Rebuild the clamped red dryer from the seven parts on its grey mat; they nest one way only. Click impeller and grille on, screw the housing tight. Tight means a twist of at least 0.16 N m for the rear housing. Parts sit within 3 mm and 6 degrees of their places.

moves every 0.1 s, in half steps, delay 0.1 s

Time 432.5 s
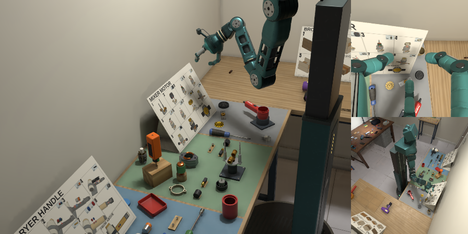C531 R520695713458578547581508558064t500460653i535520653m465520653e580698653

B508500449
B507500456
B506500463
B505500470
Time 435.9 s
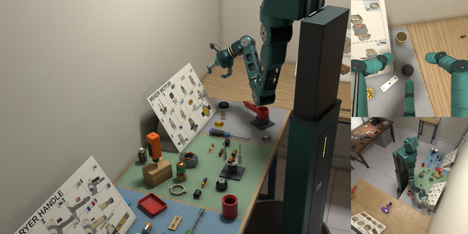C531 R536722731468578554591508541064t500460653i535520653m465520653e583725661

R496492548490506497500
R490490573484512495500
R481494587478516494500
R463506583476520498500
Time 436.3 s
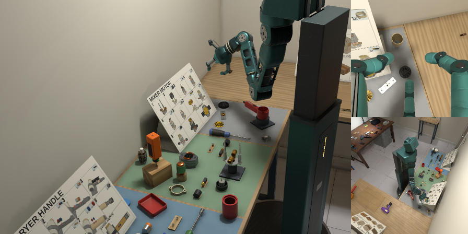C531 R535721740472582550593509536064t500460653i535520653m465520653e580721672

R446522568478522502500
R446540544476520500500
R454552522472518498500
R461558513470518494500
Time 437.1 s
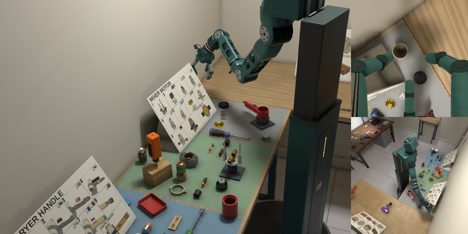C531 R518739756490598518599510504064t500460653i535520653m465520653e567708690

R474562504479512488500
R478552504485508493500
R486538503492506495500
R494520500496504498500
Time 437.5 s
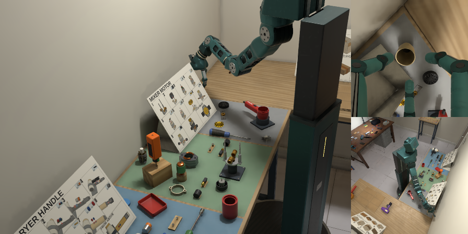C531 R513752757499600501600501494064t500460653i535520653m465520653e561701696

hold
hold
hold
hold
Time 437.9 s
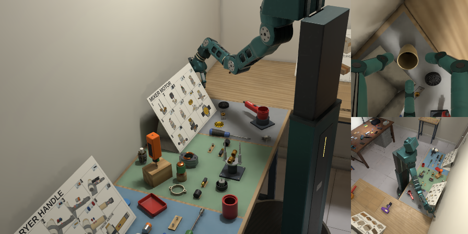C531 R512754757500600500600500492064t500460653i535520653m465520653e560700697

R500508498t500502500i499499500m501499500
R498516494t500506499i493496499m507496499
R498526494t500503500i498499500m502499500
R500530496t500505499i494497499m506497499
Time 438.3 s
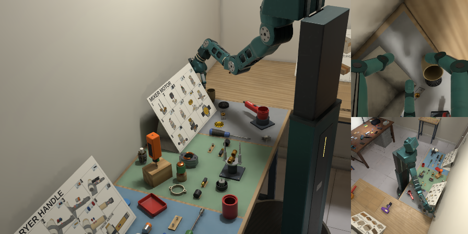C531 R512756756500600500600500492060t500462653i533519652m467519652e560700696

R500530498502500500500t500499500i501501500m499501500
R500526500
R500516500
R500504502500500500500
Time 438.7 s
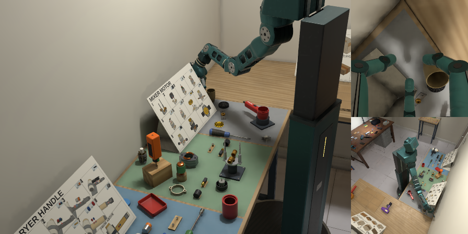C531 R512762756500600500600500493055t500464652i531518652m469518652e560701696

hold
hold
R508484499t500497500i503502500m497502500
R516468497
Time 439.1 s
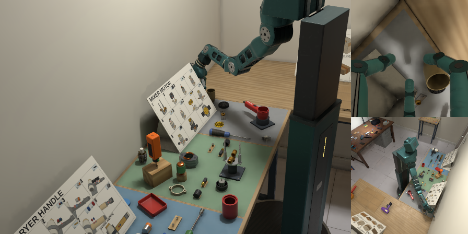C531 R512763756500600500600500492057t500463652i532518652m468518652e560701696

R526454498500502500500
R536452499500504500500
R550468498498504500500
R554490496498504500500
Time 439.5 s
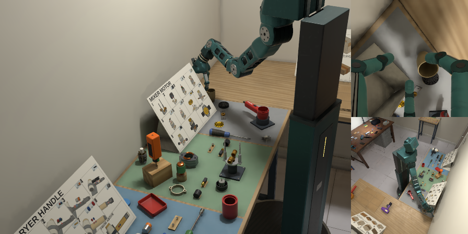C531 R517754756500600501600500491063t500460652i535520652m465520652e563704694

R546506498
R534510499
R518508499
hold
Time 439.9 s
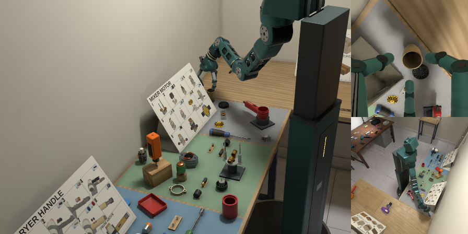C531 R528754755500600500599500489064t500460652i535520652m465520652e568707692

hold
hold
R500506500
R500516500
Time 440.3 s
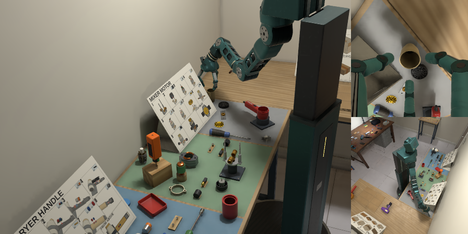C531 R528754755500600500599500489064t500460652i535520652m465520652e569707692

R500526500
R500532500
R500532500
R500526500
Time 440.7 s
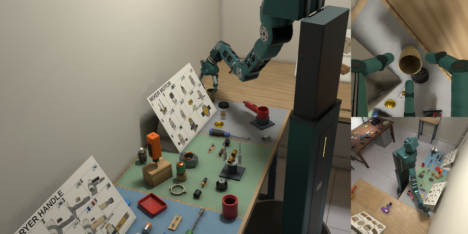C531 R528761755500600500599500489064t500460652i535520652m465520652e569708692

R500514500
hold
R500502498
hold
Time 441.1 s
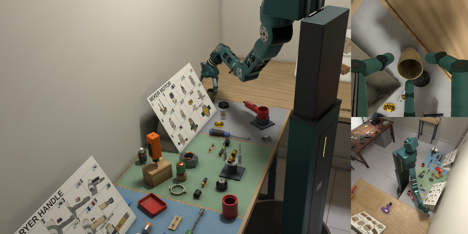C531 R528763755500600500599500489064t500460652i535520652m465520652e569708692

R500500500t500502500i498499500m502499500
Rt500504500i496498500m504498500
Rt500504500
Rt500504500i496498500m504498500
Rt500504500i496498500m504498500
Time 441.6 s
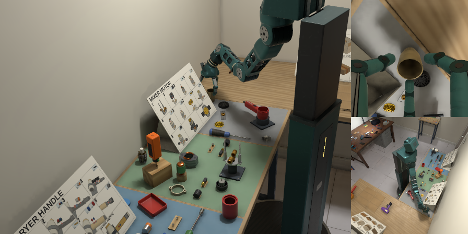C531 R528763755500600500599500489057t500463652i532518652m468518652e569708691

Rt500504500
Rt500504500i496498500m503498500
Rt500504500i496498500m504498500
Rt500504500
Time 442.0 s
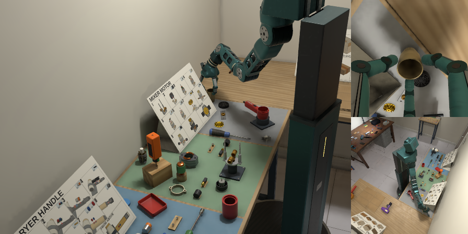C531 R528763755500600500599500489048t500468652i528516652m472516652e569708691

Rt500504500i501500500m504498500
Rt500502499i497498499m503498499
Rt500506498i491495497m508495497
Rt500510496i485491494m513493494
Rm513493495
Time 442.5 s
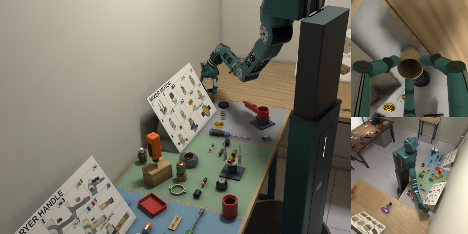C531 R528763755500600500599500489043t500471652i526515652m474515652e569708691

hold
hold
R500496500
R500486500
R500472500
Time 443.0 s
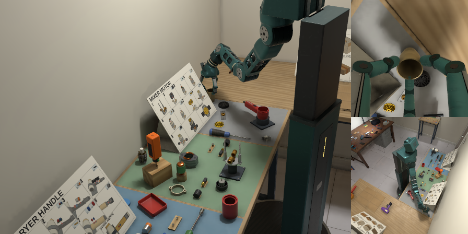C531 R528763755500600500599500489042t500471652i526515652m474515652e569708691

R500462500
R500458500
R500462500
R500472500
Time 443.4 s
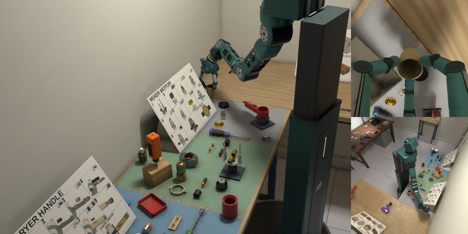C531 R528755755500600500599500489042t500471652i526515652m474515652e569707692

R500486500
hold
hold
R514482501506504502500
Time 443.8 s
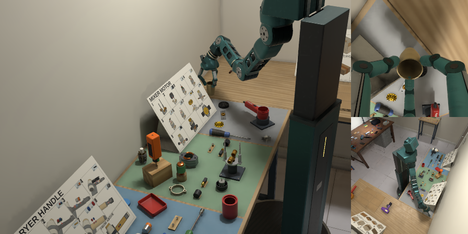C531 R528752755500600500599500489042t500471652i526515652m474515652e569707693

R532462501512506505500
R550448500517508507500
R562442501523512510500
R568446501527514512500
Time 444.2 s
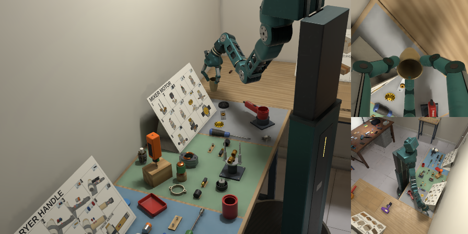C531 R534745756496600508599505486042t500471652i526515652m474515652e573711689

R568454501529516512500
R572464502529518510500
R578472502529518508500
R588482503530518506500
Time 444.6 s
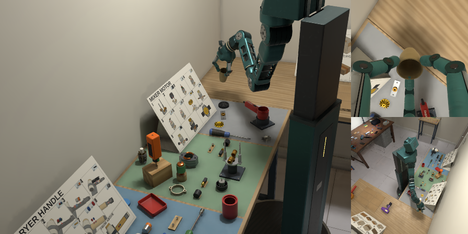C531 R549734757490595530595518476042t500471652i526515652m474515652e582718680

R596494506528520504500
R600500506526522498500
R602500506525524494500
R598500506523520494500
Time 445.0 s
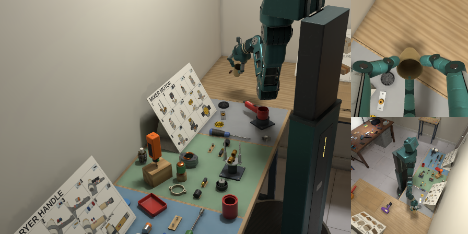C531 R570732758493586551591527467042t500471652i526515652m474515652e589723668

R590502505520516496500
R570502504516510499500
R550502502510506499500
R526500502
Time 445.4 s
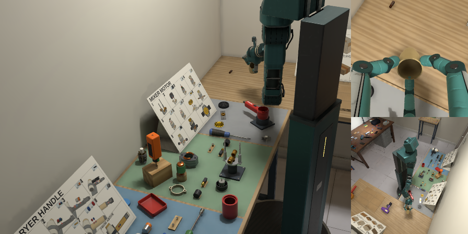C531 R589731760501577564587531461042t500471652i526515652m474515652e592725660

hold
R500500500500500500500
hold
hold
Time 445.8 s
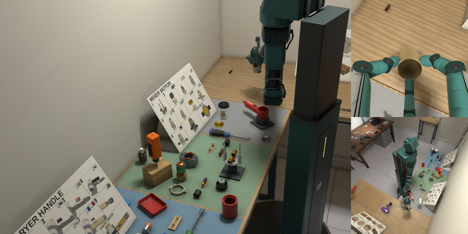C531 R592731760503576565586531461042t500471652i526515652m474515652e593725659

hold
B496500505
B489500514
B481500525
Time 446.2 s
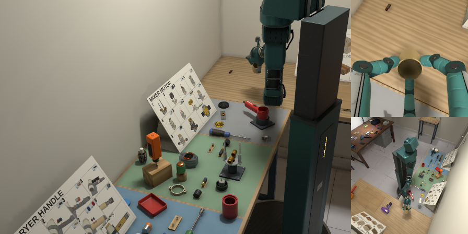C531 R592732760502576565587531461042t500471652i526515652m474515652e593725659

R502498496 B474499535
B467499545
R500498496 B460498552
B454497559
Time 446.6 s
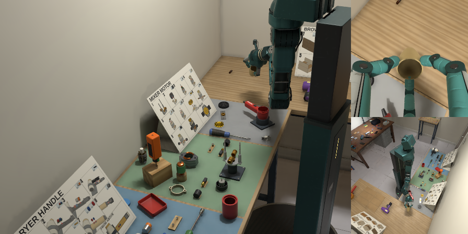C531 R587732749495576565591531471042t500471652i526515652m474515652e598725651

B450497566
B446496570
R500498500 B442496574
R500500500 B439496577
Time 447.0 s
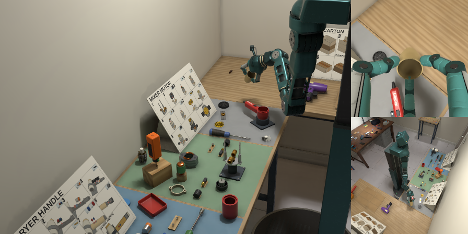C531 R579732729482576563595531490042t500471652i526515652m474515652e611725636

B438495579
B438495581
B439495577
B441496575
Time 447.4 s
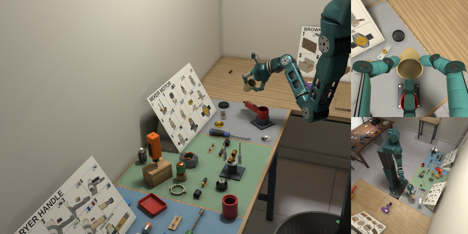C531 R577731705467576556594531513042t500471652i526515652m474515652e630725622

B444496572
B447496568
B451496563
B456497555
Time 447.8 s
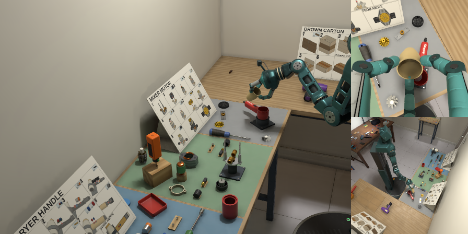C531 R580731683455576548589531534042t500471652i526515652m474515652e650725613

B462498546
R498500502 B469498538
Ri487492495m513494495 B476498531
R498502502m513494495 B484499520
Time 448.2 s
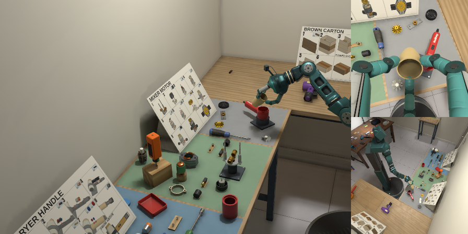C531 R585731669449576541583531546042t500471652i526515652m474515652e665725610

R498502502m513494495 B492499509
R498502502500500500500i487492495m513494496
Ri487492495m513494496
Ri487492495m513494496
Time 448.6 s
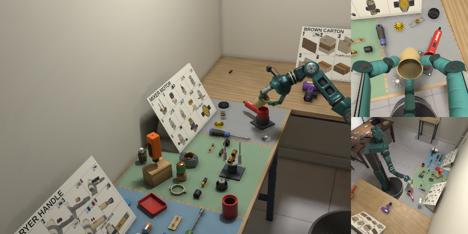C531 R587731668448576540582531548042t500471652i526515652m475515652e669725610

Ri487492495m513494495
Ri487492495m513494495
Ri487492495m513494495
Ri487492495m513494495
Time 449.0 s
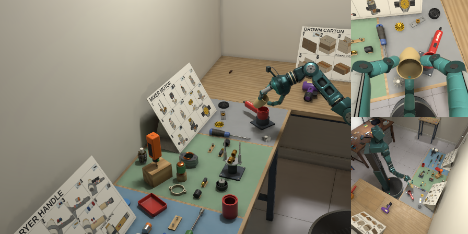C531 R586732668448576540582531548042t500471652i526515652m475515652e669725610

Ri487492495m513494495
Ri487492495m513494495
Ri487492495m513494495
R502498506496502498500i487492495m513495495 B500500500
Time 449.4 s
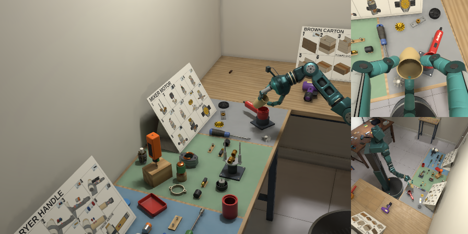C531 R586732667448576540582531548042t500471652i526515652m475515652e669725610

R503498518491504493500i487492495m513495495
R502500530485508489500i487492495m513495495
R499500536479510484500i487492495m513495495
R499498536475512482500i487492495m513495495
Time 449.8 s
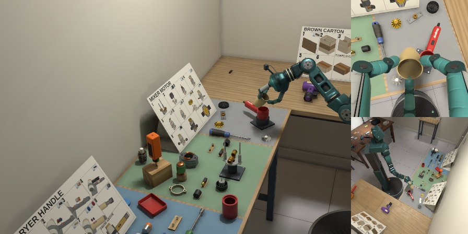C531 R586732673456583533587529540042t500471652i526515652m475515652e663723617

R503496534474514480500i487492495m513495495
R503498532474514478500i487492495m513495495
R501500532476516476500i487492495m513495495
R500504530478516476500i487492495m513495495
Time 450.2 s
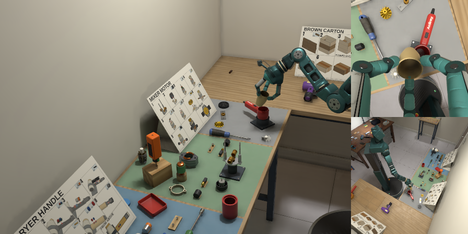C531 R587732679471593521594522527042t500471652i526515652m475515652e657718626

R500510530478516476500i488492495m513495495
R500514530478516478500i488492495m513495495
R500518528480514478500i488492495m513495495
R500518524485512481500i488492495m513495495
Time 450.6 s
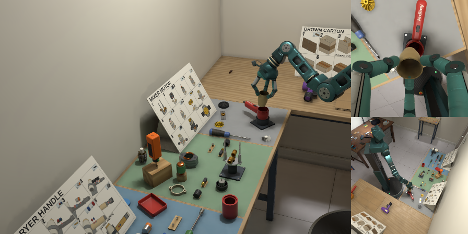C531 R588735685490599507599509513042t500471652i526515652m475515652e649710636

R500518520489508485500i488492495m513495495
R501512512493506491500i488492495m513495495
R502504506i488492495m513495495
Ri488492495m513495495
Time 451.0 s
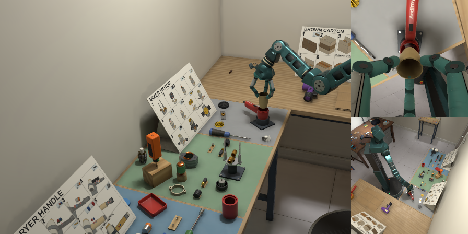C531 R588738689500600499600500507042t500471652i526515652m475515652e644703642

Ri488491495m513495495
Ri488491495m513495495
R498502498i488491495m513495495
R498506498502500500500i488491495m513495495
R498514498i488491495m513495495
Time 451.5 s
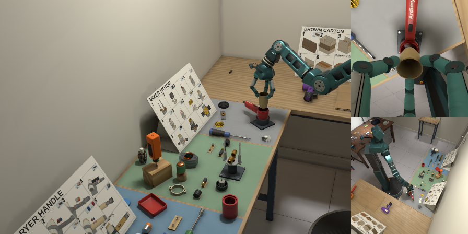C531 R588738689500600500600500507042t500471652i526515652m475515652e645704641

R500526498i488491495m513495495
R502536500i488491495m513495495
R500542500i488491495m513495495
R500544500i488491495m513495495
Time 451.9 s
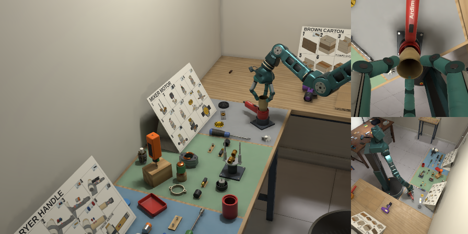C531 R588743688500600500600500507042t500471652i526515652m475515652e645705640

R500544500i488491495m513495495
R500540500i488491495m513495495
R500534500i488491495m513495495
R500522500i488491495m512495495
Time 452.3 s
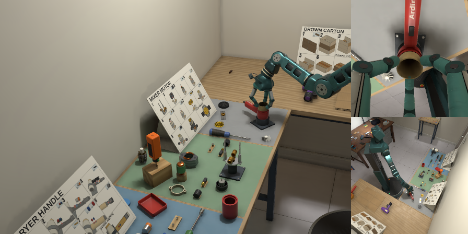C531 R588753689500600500600500507042t500471652i526515652m475515652e646707639

Ri488491495m512495495
Ri488491495m512495495
R500500498i488491495m512495496
Ri488491495m512495496
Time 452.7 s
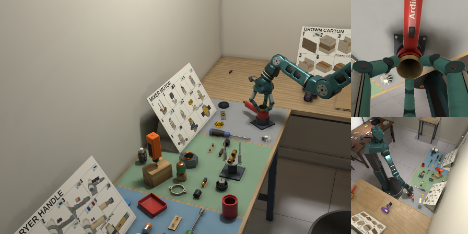C531 R588756689500600500600500507042t500471652i526515652m475515651e647707639

Rt500505498i494495498m506498498
R500498500t500499500i499500500m501500500
R500496500i501500500m499500500
R500494500t500499500i501501500m499501500
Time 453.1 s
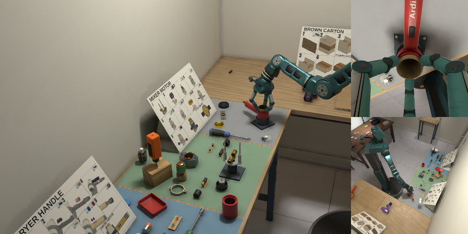C531 R588756688500600500600500507044t500470652i527515652m474515652e647707638

R500488500t500498500i502501500m498501500
R500478500504500504500t500497500i502501500m498501500
R502470500509502509500t500494500i505503500m495503500
R502468498515504515500i504502500
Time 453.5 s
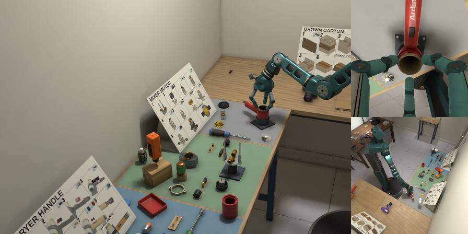C531 R588752689498600503600502507049t500467652i529517652m472516652e647707638

R502468496520504522500t500496500
R502470496522504526500
R502470498524506526500
R502472498524506526500
